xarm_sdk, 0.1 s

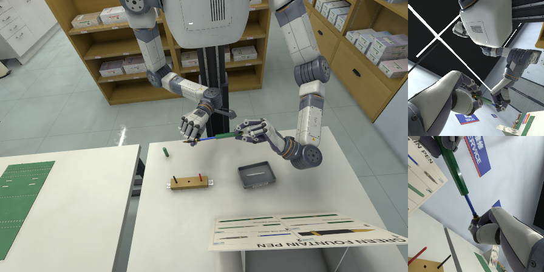R 427 -110 193, 63 -52 -58, 61 -14 78, 0, tips 35 65 103, 20 42 64, 6 40 64, -10 38 59, -22 37 55. L 437 68 244, -7 -99 -14, 45 10 -89, 6, tips 15 -35 124, 23 -55 125, 6 -57 125, -10 -43 56, -22 -42 51. Base. Camera 863 4 755, -64 -7 -76, 2 99 -11
right.set_servo_cartesian([427.5, -109.9, 193.4, 126.5, 13.2, 60.1])
right.set_gripper_position(0)
right.move_thumb(34.8, 65.0, 103.5)
right.move_index(20.5, 42.0, 63.5)
right.move_middle(5.6, 39.8, 63.8)
right.move_ring(-10.1, 37.8, 58.6)
right.move_little(-22.0, 37.2, 54.7)
left.set_servo_cartesian([436.9, 68.2, 244.3, -99.2, 26.2, 171.8])
left.set_gripper_position(54)
left.move_thumb(15.4, -34.6, 124.1)
left.move_index(23.3, -54.9, 125.3)
left.move_middle(6.5, -56.6, 125.3)
left.move_ring(-10.1, -43.0, 56.0)
left.move_little(-21.8, -41.5, 51.2)
base.move(0.0, 0.0, 0.0)

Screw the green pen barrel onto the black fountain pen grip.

right.set_servo_cartesian([427.4, -109.8, 193.4, 126.5, 13.2, 60.1])
right.move_thumb(29.4, 80.1, 83.2)
right.move_index(20.0, 41.6, 63.3)
right.move_middle(5.6, 39.8, 63.7)
right.move_ring(-10.2, 37.9, 58.6)
right.move_little(-21.5, 37.2, 54.8)
left.set_servo_cartesian([436.9, 64.2, 243.4, -98.8, 24.7, 172.2])
left.set_gripper_position(0)
left.move_thumb(18.0, -51.6, 118.2)
left.move_index(22.1, -46.1, 122.2)
left.move_middle(6.1, -49.3, 122.0)
left.move_ring(-10.2, -43.3, 55.8)
left.move_little(-21.4, -41.5, 51.2)
